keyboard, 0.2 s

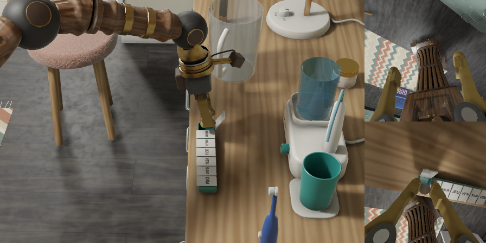R 47 858 943, 19 98 -8, -2 -7 -100, 19. L -305 670 1008, 0 100 0, 68 0 -73, 100. Camera 907, 0 68 73, 100 1 0

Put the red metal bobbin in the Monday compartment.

R> d1 f5 x10
